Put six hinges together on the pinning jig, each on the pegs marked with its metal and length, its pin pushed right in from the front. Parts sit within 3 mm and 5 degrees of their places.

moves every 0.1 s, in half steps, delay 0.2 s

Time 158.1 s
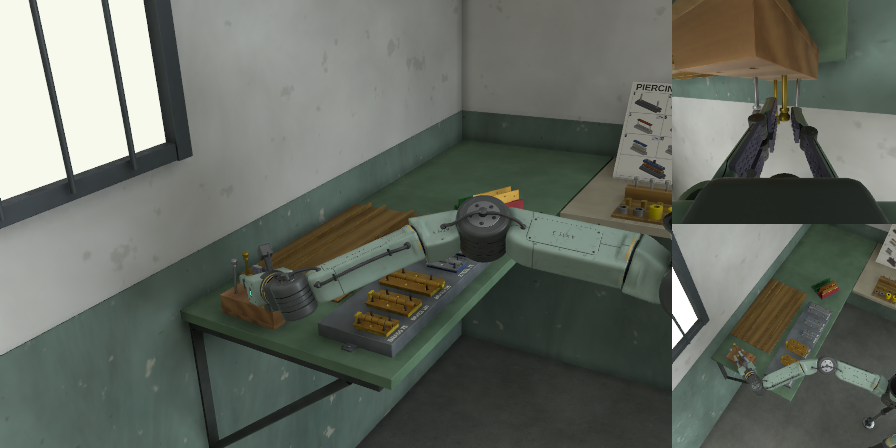C522 R444669589457526587410500456013e557632551

hold
hold
hold
hold
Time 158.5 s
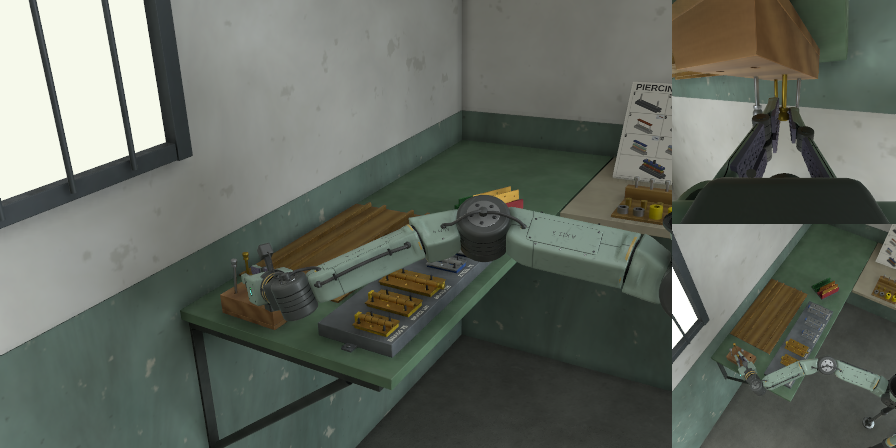C522 R444669589457526587410500456011e557632551

R500490500
R500474500
R502446499
R507430496495502505500e511458505
R529442485479506517500e526448525
R555472471463512532500e541450548
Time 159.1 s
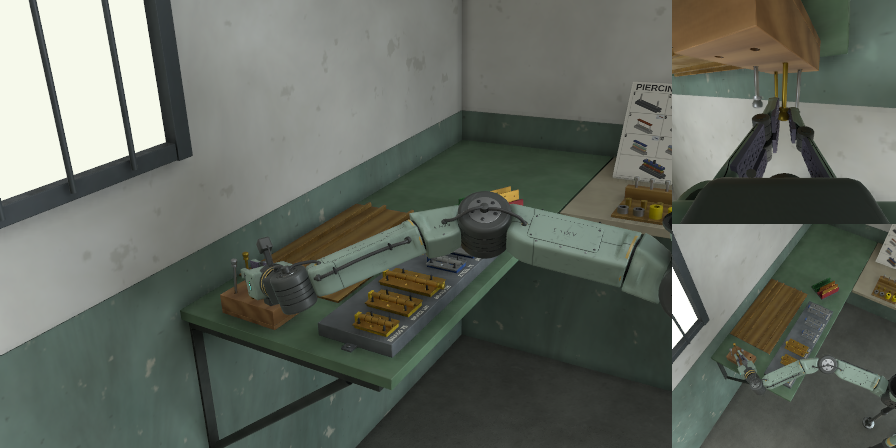C522 R444664589457526587410500456011e558629551

R585500458444522547500e558458569
R602516448432530555500e567474577
R610522442427538557500e567492577
R613522441423544556500e565508575
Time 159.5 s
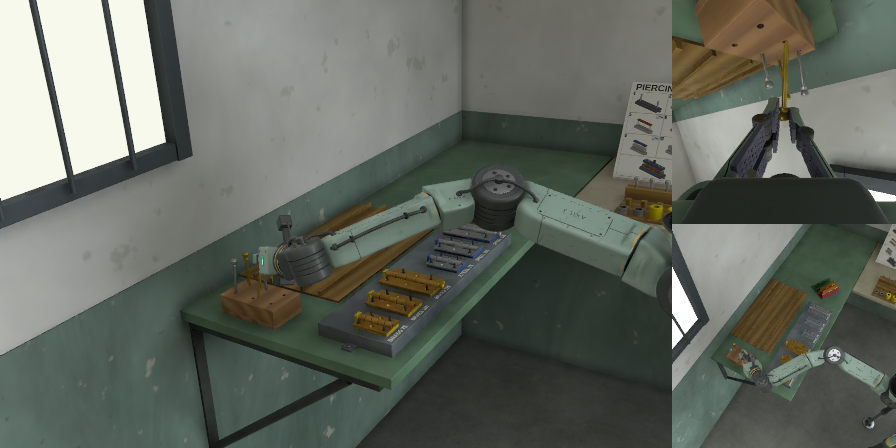C522 R457657582457540581411465470011e569618564

R612524442424550553500e561522568
R612526444426554547500e555536560
R610524444429560543500e548546552
R612524442427566541500e548548548
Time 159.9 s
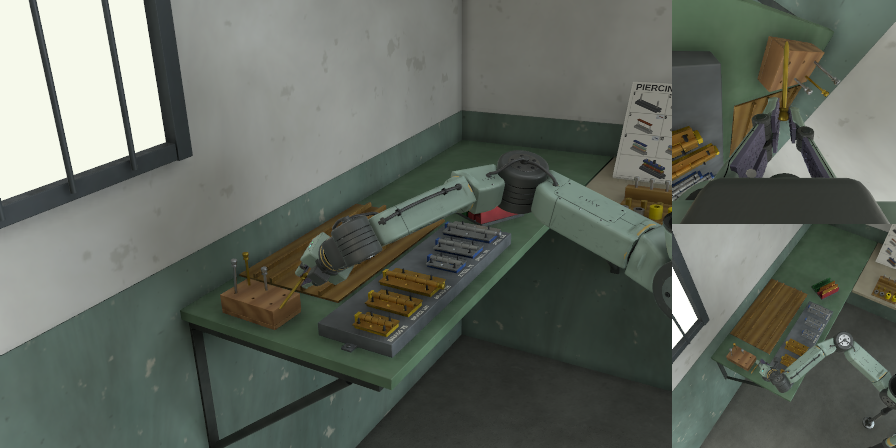C522 R477661571459560569428433515011e580620575

R612524442429570535500e553522541
R610524444432570530500e557498534
R610524442434576524500e564482531
R613526441433580520500e560502530
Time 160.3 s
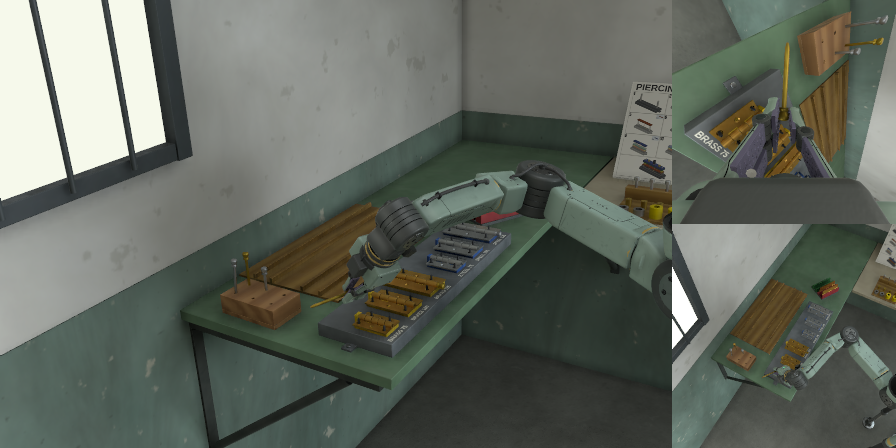C522 R502666558465580549473442577011e594626587

R608526443436580514500e563504529
R605530447442578510500e565514529
R588538455451566504500e550524521
R564546467465550499500
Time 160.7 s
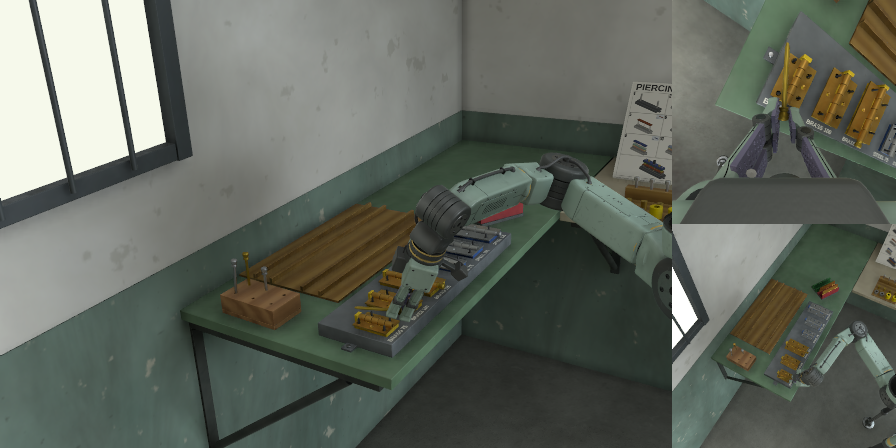C522 R521670548472591530521476595011e603626591

R532540481480528499500
R512528493
R502512499498502499500
R502506501
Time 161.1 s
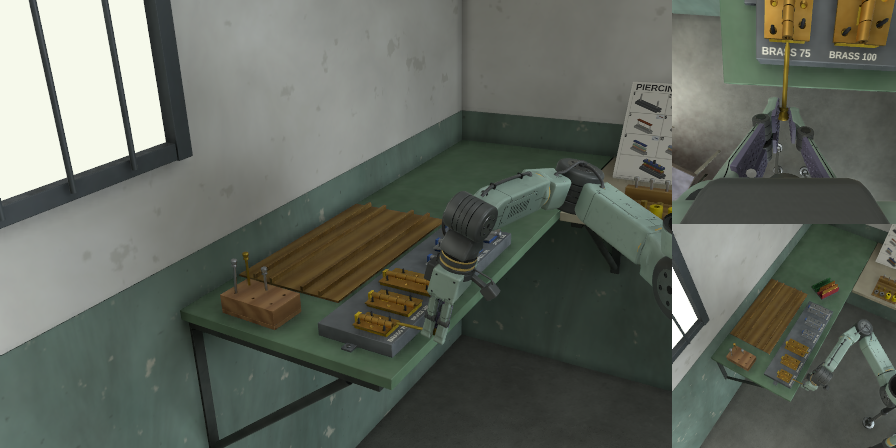C522 R535678541478596515554499584011e611632595

hold
hold
hold
hold
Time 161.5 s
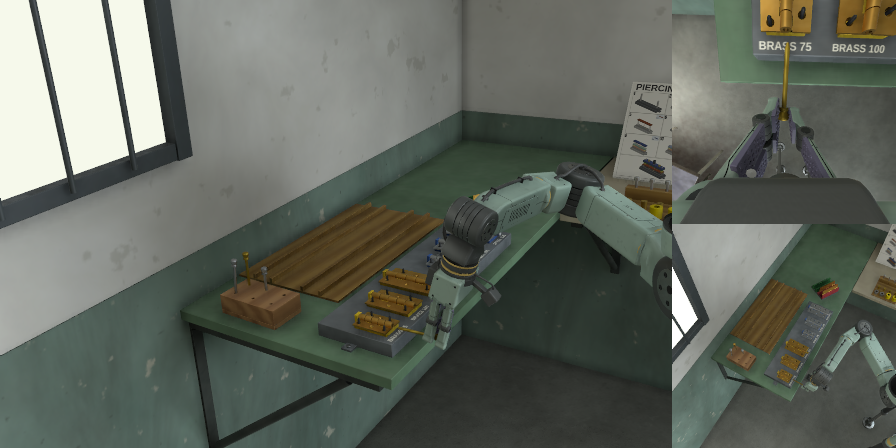C522 R535680541478597514555500584011e612633595

hold
R496500501503498505500
R493502502504494507500
R490502506505496505500
R490500508501498502500
R485500509
R485500511
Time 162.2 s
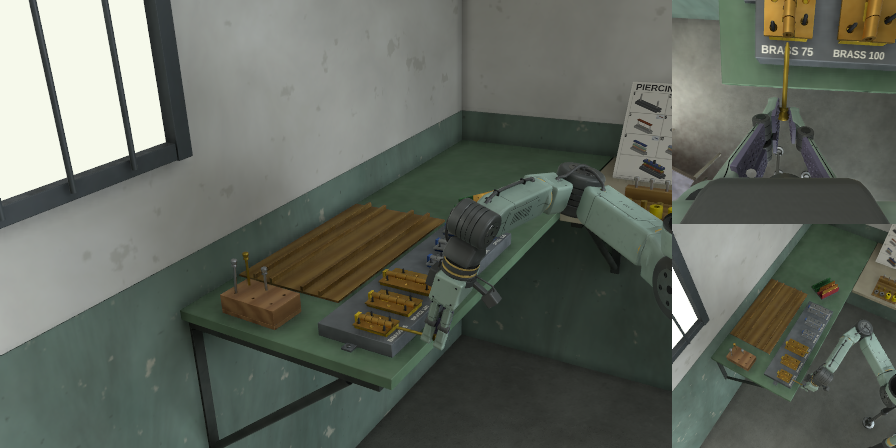C522 R534680542475595516553500585011e612633596

R490500508
hold
R496500501
hold
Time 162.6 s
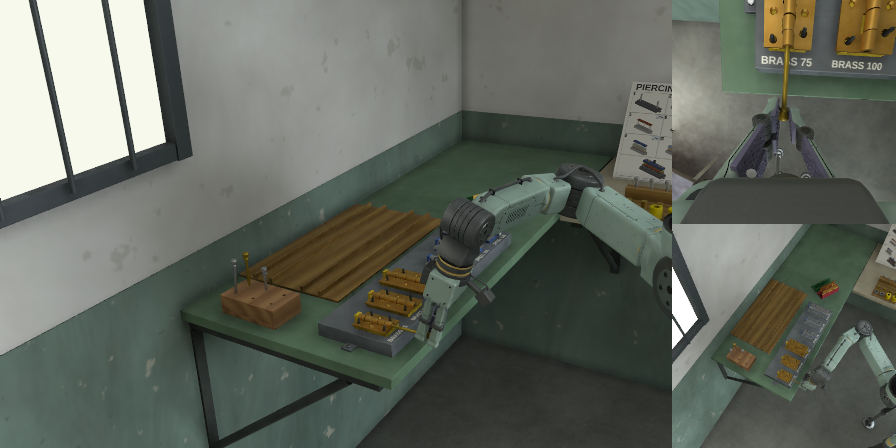C522 R532680543475595516552500585011e612634596

hold
hold
R489500510
R479500515
R465500524501500502500e494496498
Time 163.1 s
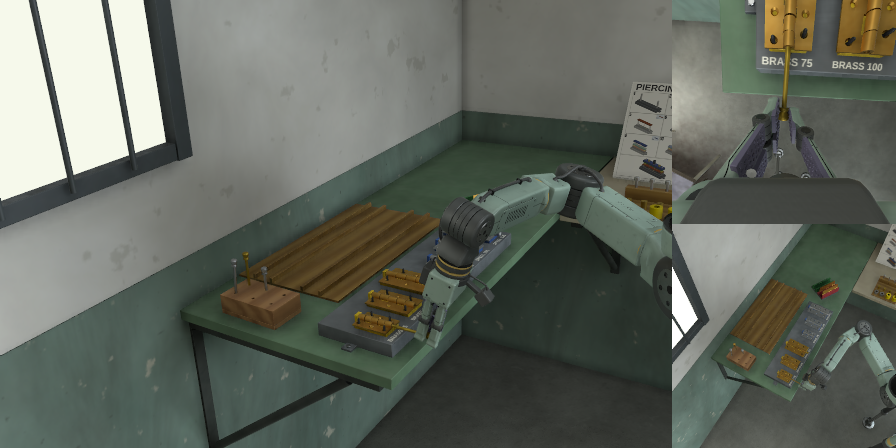C522 R531680543475596516552500585011e612634595

R457502530
R461500529
R472500522
R482500514
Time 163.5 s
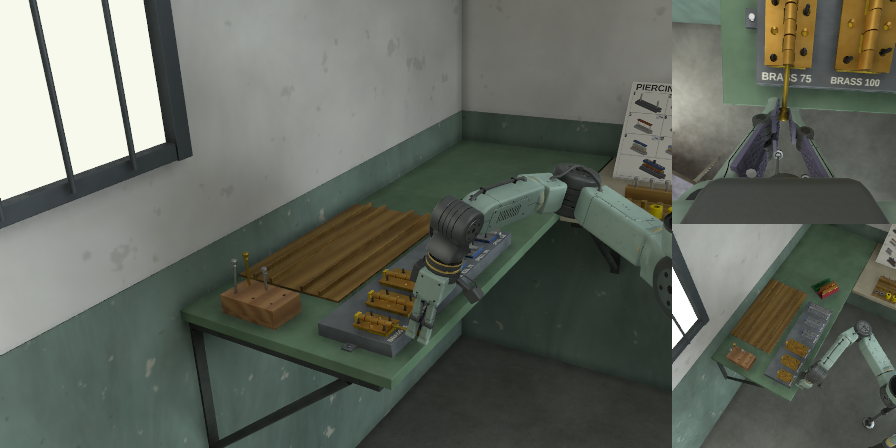C522 R526680546475596516552500585011e610633595

hold
hold
hold
R493500504501502502510
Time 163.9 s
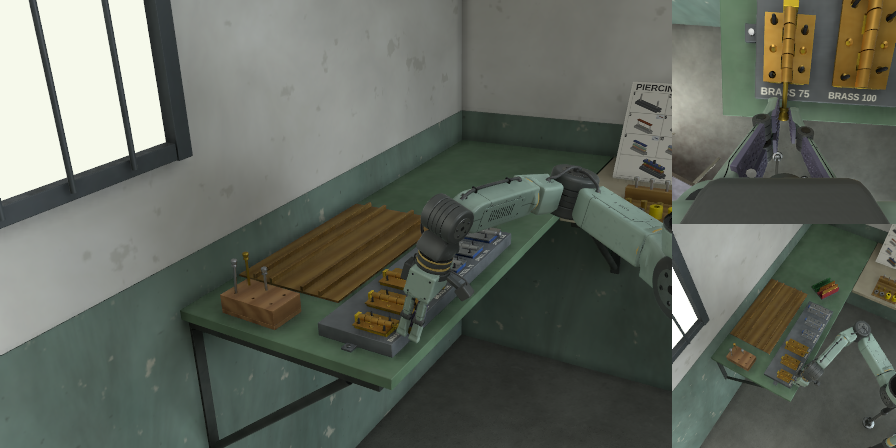C522 R524680549475596515552500586011e609634595

R493500504501502502509
hold
R500500500500500500500
R507500496
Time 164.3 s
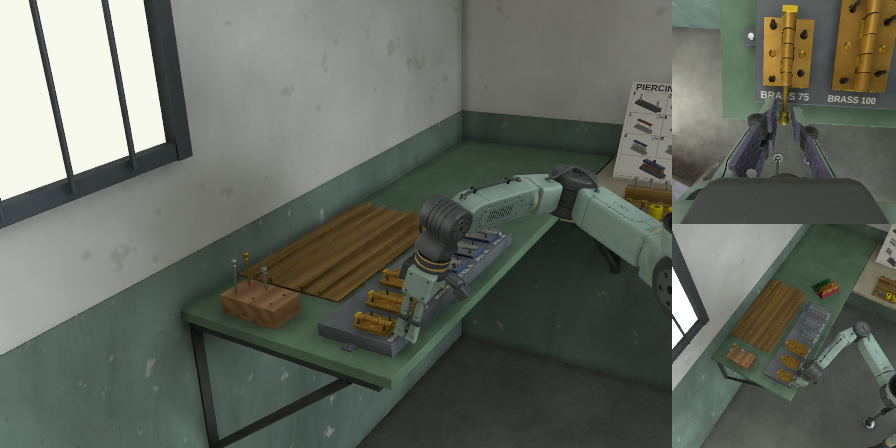C522 R523680549474595516552500585020e609634595

R518502488
R523502481
R520500478
R508500477
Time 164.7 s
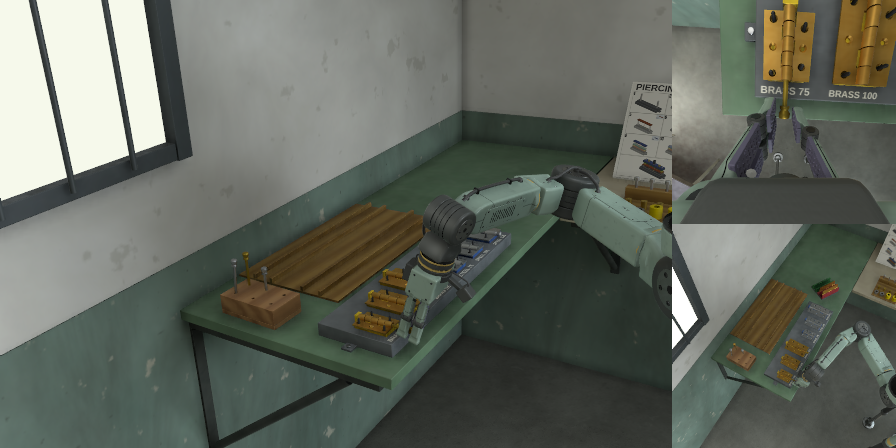C522 R525680548474595516552500585020e609634595

R497500479
R490500483
R487500493
R487500503e493492496
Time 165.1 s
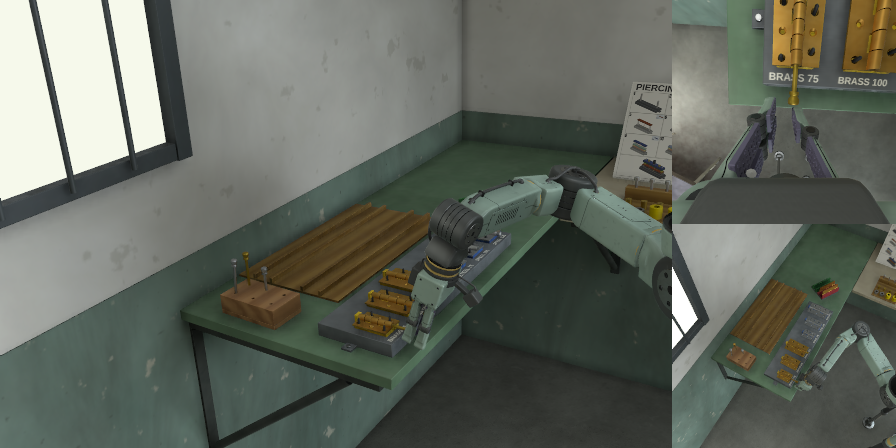C522 R526680543474595516552500585020e608634594

R483500510
R480500513
R475500518
R474500520
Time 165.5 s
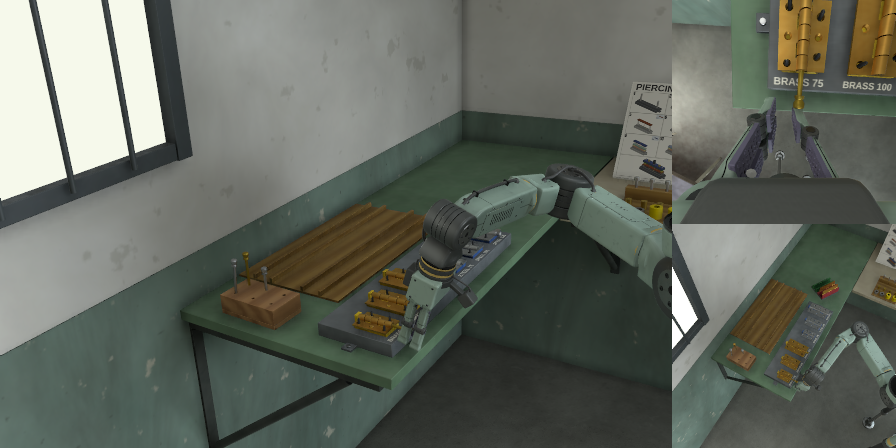C522 R524680543475595516552500585020e606633594

R475500518
R475500518
R475500518
R478500515
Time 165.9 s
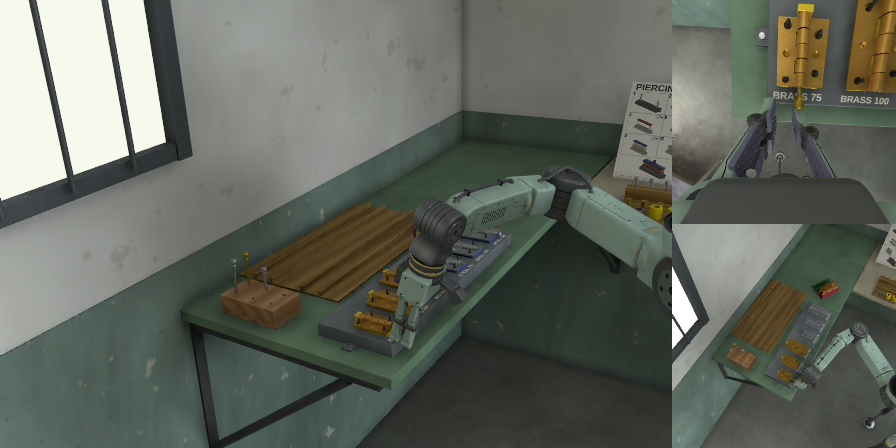C522 R520680546475596516553500585020e605634593

R485500511
R485500511
hold
hold
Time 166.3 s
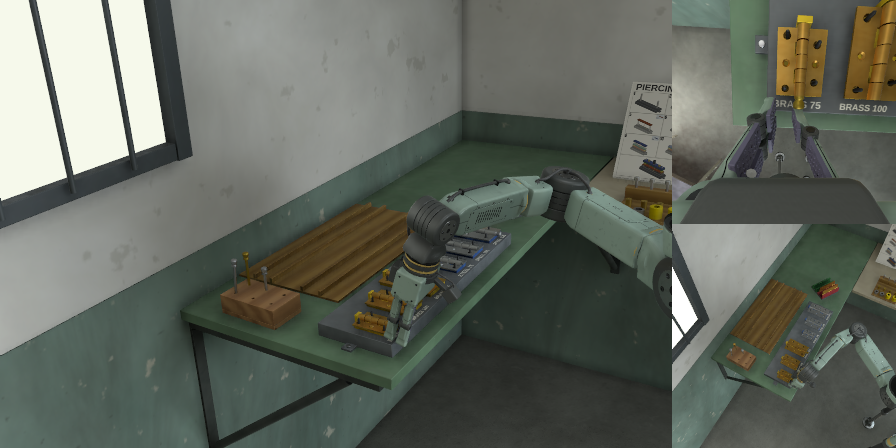C522 R518680547476596515553500585020e604634593

R495500505
R502498499
R505490495
R505476497503496503508e506480500
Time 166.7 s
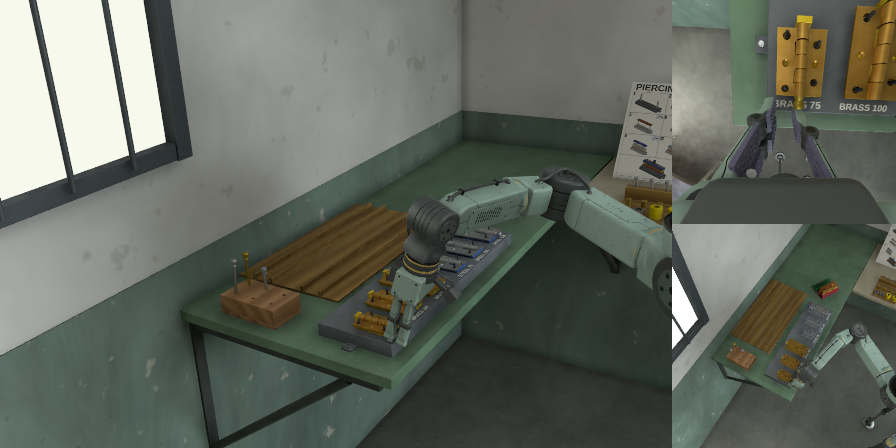C522 R518680547476596516553500585020e604634593

R495458503510486501500
R480448511523470498500
R454460525539450492500
R432478538553434487500e457450468
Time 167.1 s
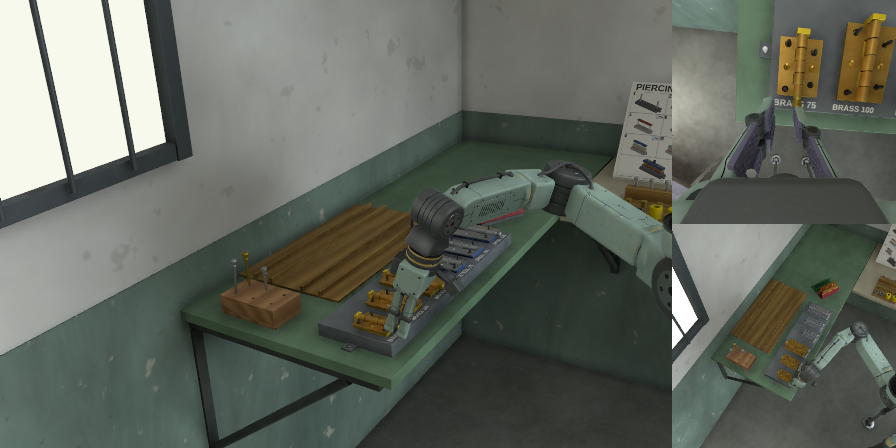C522 R518674548473595519547496588027e604631593

R419490547563426481500e452450463
R417492551568424478500e451452458
R417494551567428472500e450458456
R417494551569430464500e448470455
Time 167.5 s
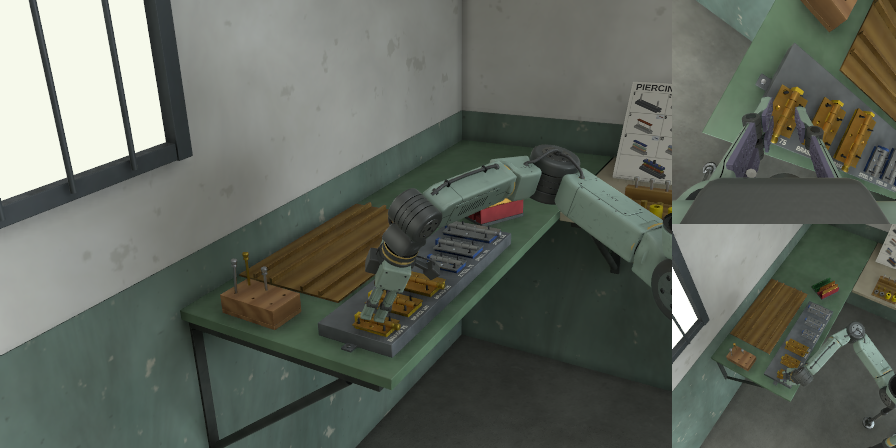C522 R502670557469585543496454588028e594619585

R414494552571434459500e441494456
R417494551571440457500
R418496551571446450500
R418494551572450446500e440512451
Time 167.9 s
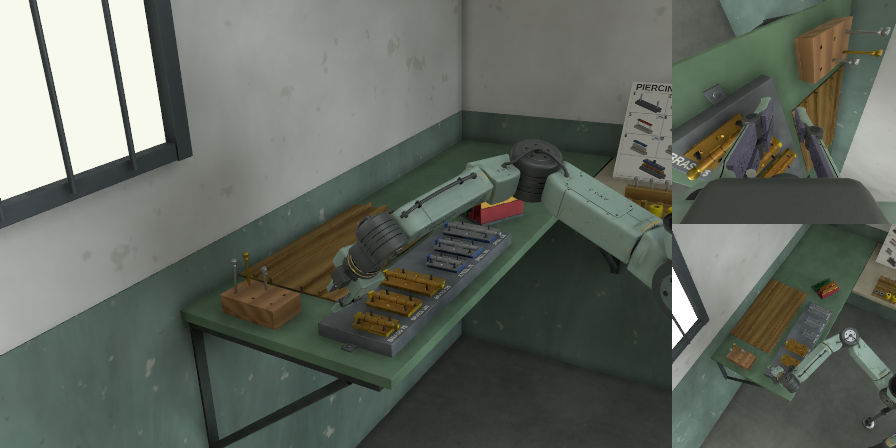C522 R487668566466570562451430552028e585615578

R417496551571454442500
R416500553572460438500
R414498552573466434500
R419496549566472437500
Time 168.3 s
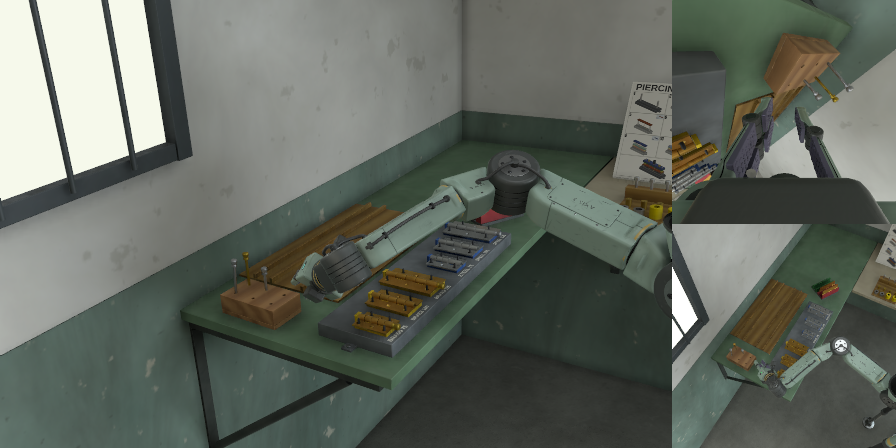C522 R470667577465548580416446496028e573617567

R432498546553480446500e453550451
R450502543539488461500
R469506531524494477500
R485504517510496492500
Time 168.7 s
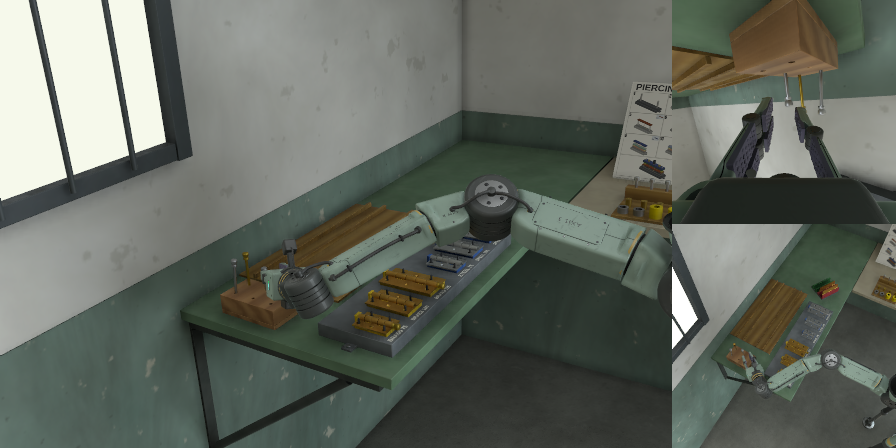C522 R455666587467526590406493467028e561624554

hold
R499502504
hold
hold
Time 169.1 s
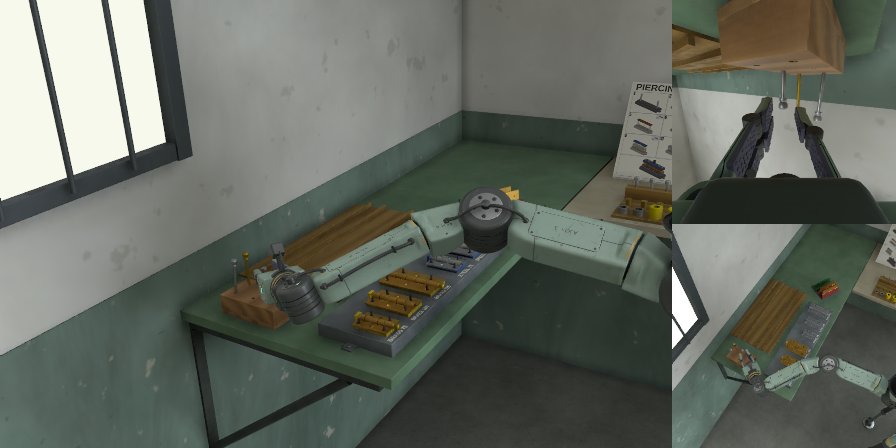C522 R453667590466522592406501465028e558628551

hold
R497504512
R494506523499500502500
R492508529
R493508527
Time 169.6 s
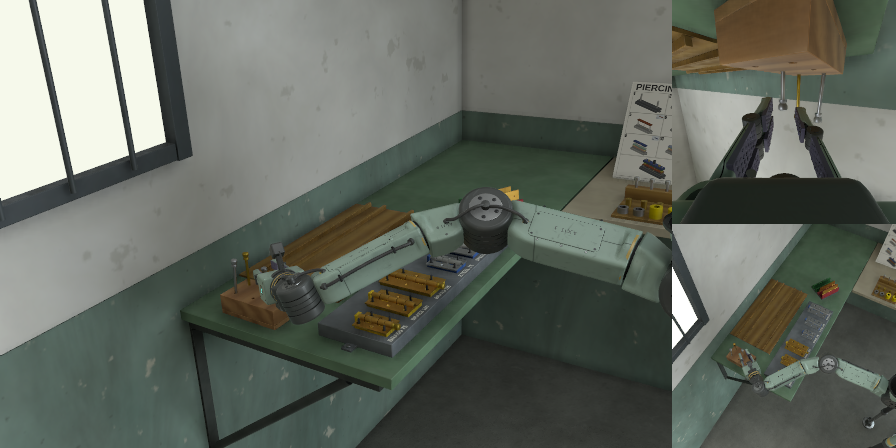C522 R452668591466522591406501465028e558629552

R492506523
R494504515
R496502507
hold
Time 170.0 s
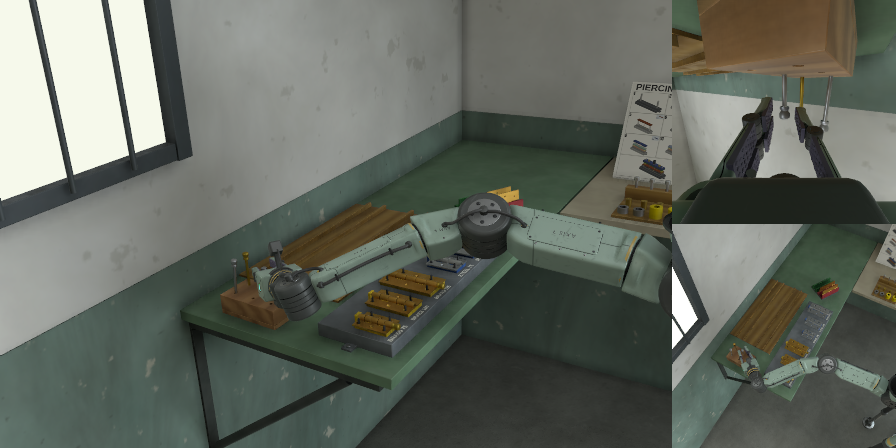C522 R450669597466522591406500465028e558631552

hold
R500500500498500499479
hold
hold
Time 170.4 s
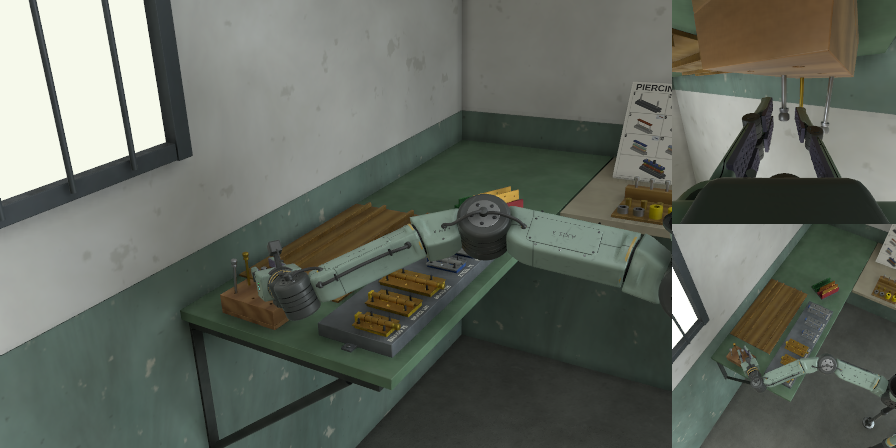C522 R450669597466522591406500465026e558632552

hold
hold
hold
hold
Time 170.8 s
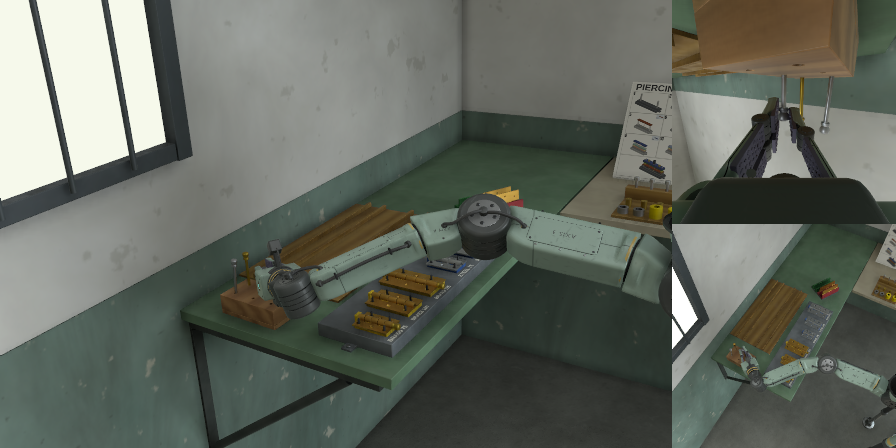C522 R450669597466523591406500465012e558632552

hold
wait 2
R500490500
R500474500
R502446499499500502500
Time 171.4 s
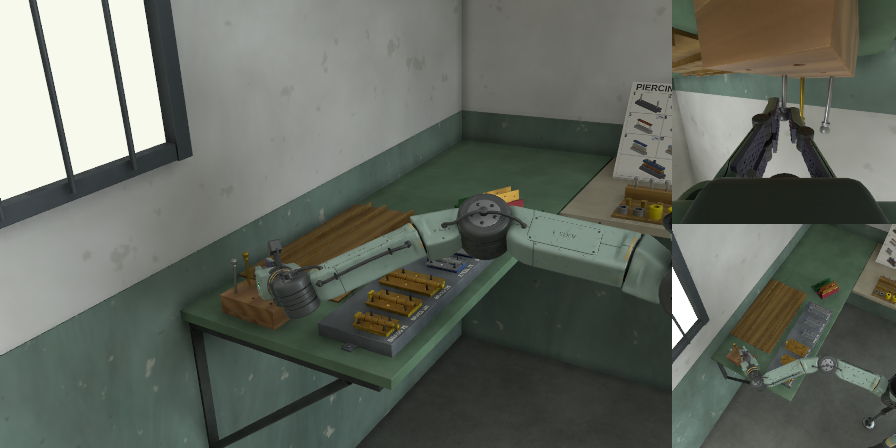C522 R450669597466523591406500465011e558632552

R509428498497500505500e516452510
R537444501483504518500e538440537
R571468506469508531500e563436568
R607500509453516544500e592454600
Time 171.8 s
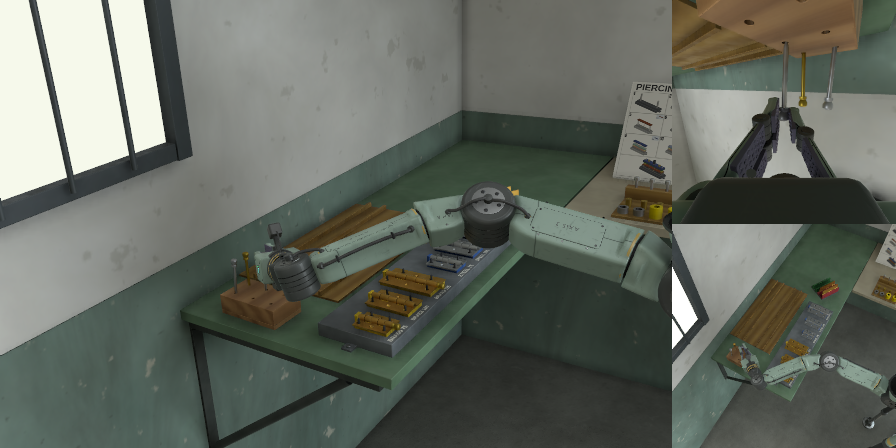C522 R453657597465525590406494466011e561623555

R628512509443522553500e610478616
R638518509440528557500e621500614
R640520510438534556500e625510601
R640522510436538554500e626520587
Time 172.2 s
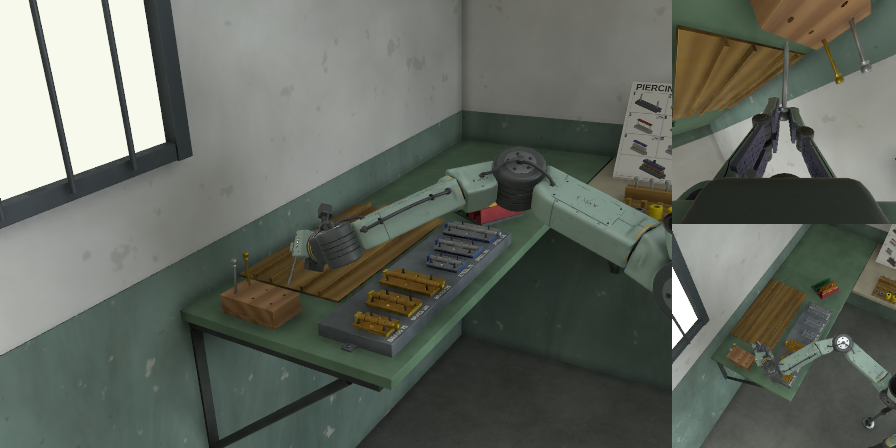C522 R473658598464541584411458483011e577617571

R638520509437542550500e627530575
R638522509438546546500e626538562
R640522512437550542500e633538551
R640522512438554538500e633542539
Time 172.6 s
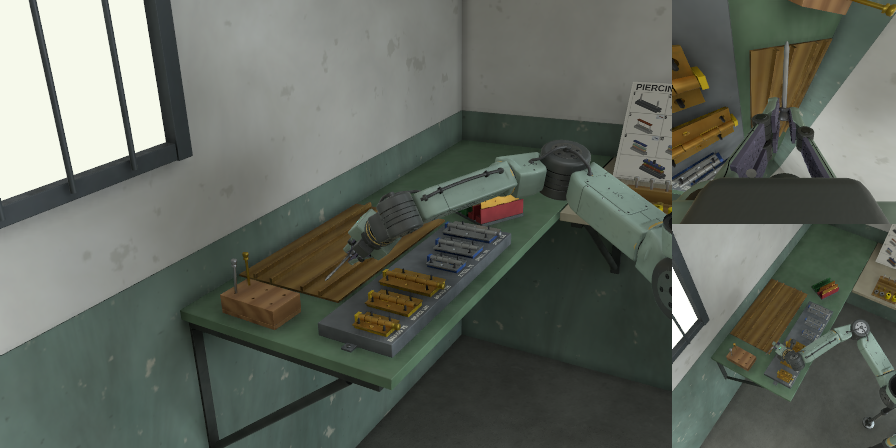C522 R502662599465562570434430529011e603620590

R640520510439556536500e631554528
R640522510440560532500e629566519
R638522509441562528500e626572508
R638524509440566524500e621570496
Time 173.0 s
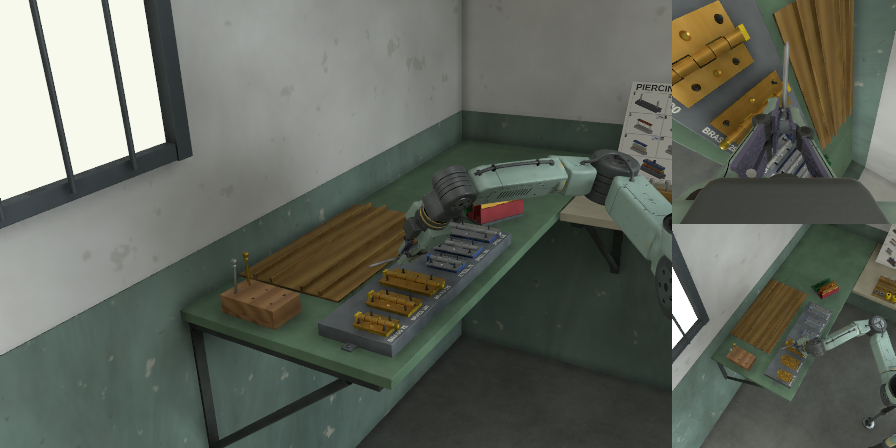C522 R530666601468579553473439574011e630629598

R642524510441570520500e619570486
R638524511445570514500e612550475
R630528509448566509500e608540468
R608536507457556505500e589538467
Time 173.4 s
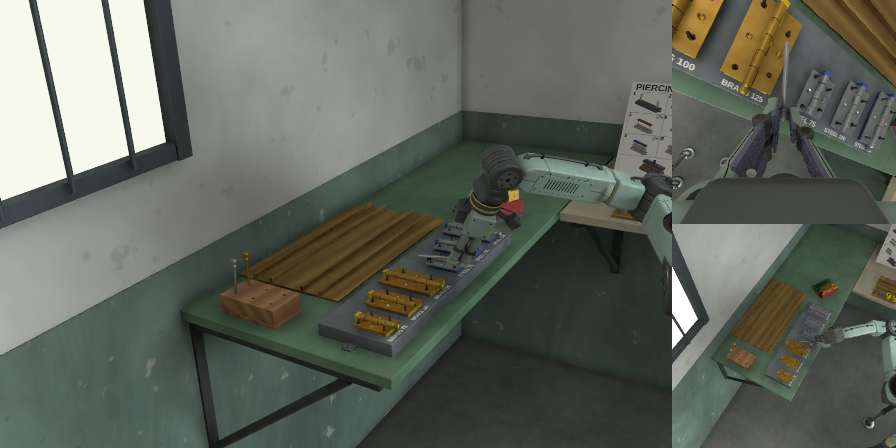C522 R558670602473591532520473594011e655643598

R579544506467542502500e570526471
R543538503482524499500e544504481
R516526502e523488490
R504514501e507488496
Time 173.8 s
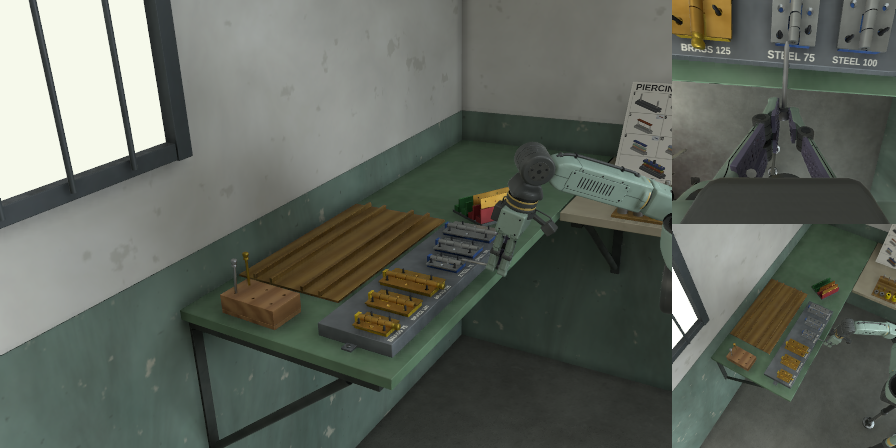C522 R577677604478596515553499585011e674650591

hold
R500502500
hold
hold
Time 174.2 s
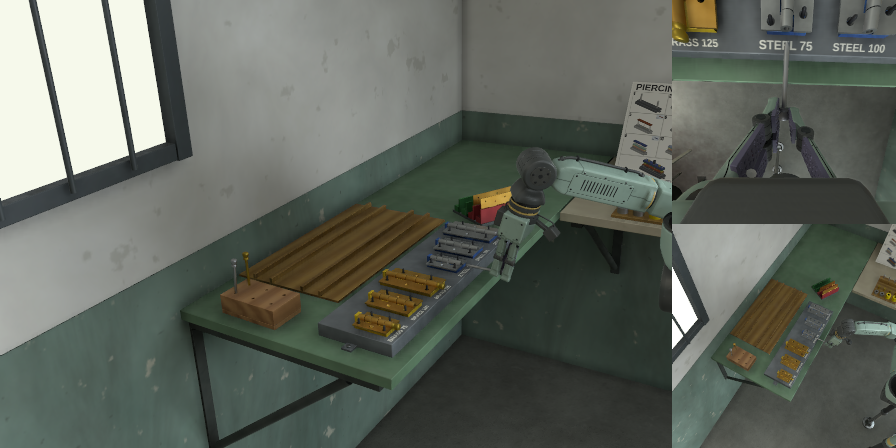C522 R578680604479597514555500584011e677649590

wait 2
R497500503
R494498507499498502500
R490498508
R490498508502498501500
